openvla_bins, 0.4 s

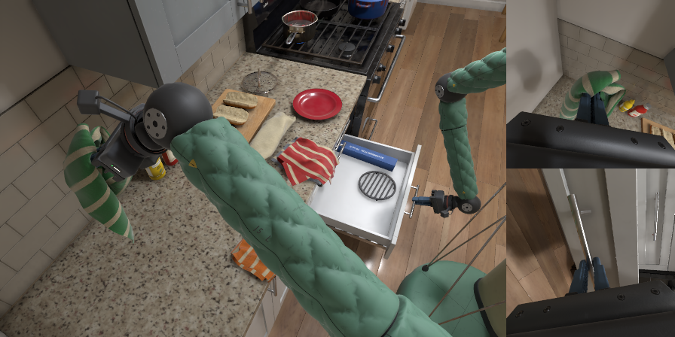R 758 151 1528, -76 0 65, -46 -71 -53, 12. L -258 -19 545, -78 23 59, 23 -76 61, 4. Base. Camera 1366, -8 -64 -76

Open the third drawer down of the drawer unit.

135 130 125 128 128 128 0 128 128 128 128 128 128 2 128 128 128
